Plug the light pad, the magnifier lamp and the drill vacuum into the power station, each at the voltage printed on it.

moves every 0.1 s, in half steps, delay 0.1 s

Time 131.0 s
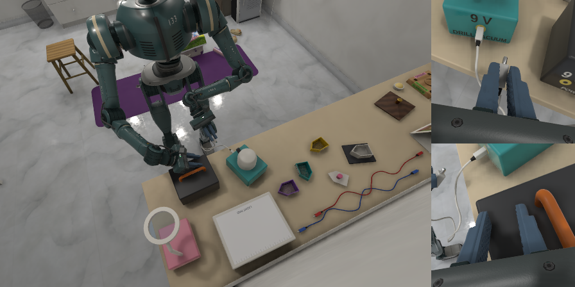C560 R476719356571568519526500403031e382688398 L481723382542557430414500449011e524695458

L423528462500522500500
L452540462499514502500
L476548464499508502500
L490548469
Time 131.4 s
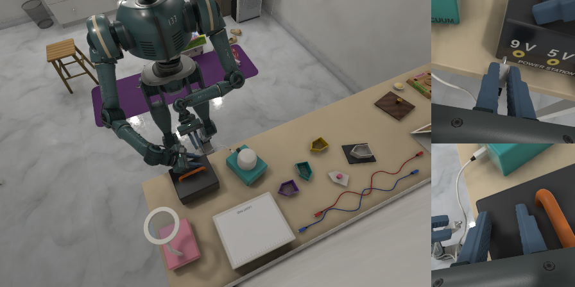C560 R476719356571568519526500403031e382688398 L470729375534557425409500459011e516696453

L498532483
L500512496
hold
hold
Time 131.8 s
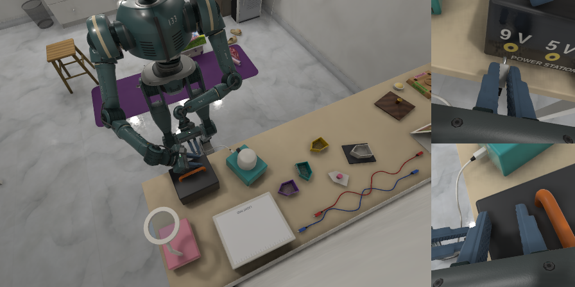C560 R476719356571568519526500403031e382688398 L469735372533557425408500460011e515696453

hold
hold
hold
hold
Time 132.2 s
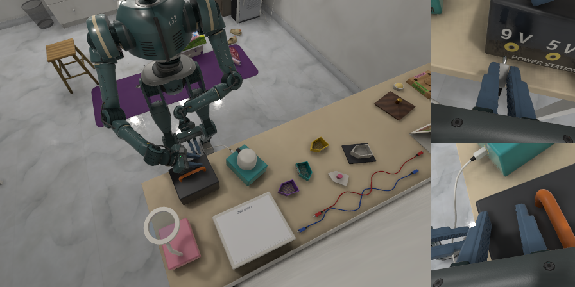C560 R476719356571568519526500403031e382688398 L469735372533557425408500460011e515696453

hold
hold
hold
hold
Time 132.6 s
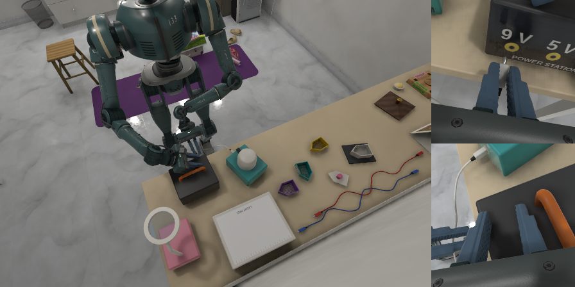C560 R476719356571568519526500403031e382688398 L469735372533557425408500460011e515696453

hold
hold
hold
hold
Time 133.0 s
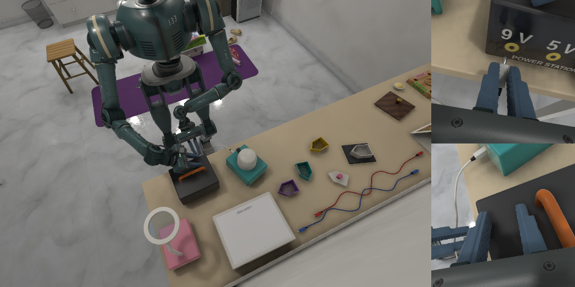C560 R476719356571568519526500403031e382688398 L469735372533557425408500460011e515696453

hold
hold
hold
hold
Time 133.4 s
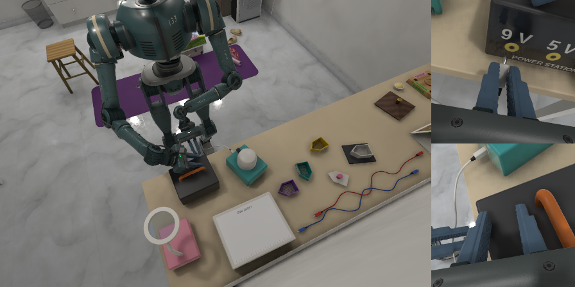C560 R476719356571568519526500403031e382688398 L469735372533557425408500460011e515696453

hold
hold
R500508500 L500500496513500505500
R500514500 L500498491526500512500
